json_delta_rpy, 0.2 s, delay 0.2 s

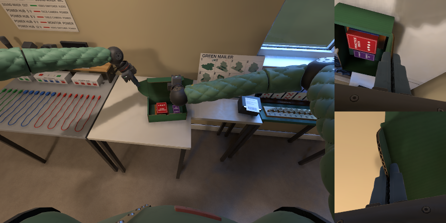R 803 -40 239, 96 7 -29, -29 -2 -96, 2. L 825 179 185, -1 -44 -90, 100 7 -5, 2. Base. Head 0 50. Camera 143 1 754, 64 0 -77, 0 -100 0

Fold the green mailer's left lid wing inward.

{"right": {"position": {"x": 0.7, "y": -0.1, "z": -9.6}, "rotation": {"roll": 1.2, "pitch": -13.1, "yaw": -0.3}, "grip": 0.00}, "left": {"position": {"x": 0.4, "y": 0.0, "z": -0.3}, "grip": 0.00}}
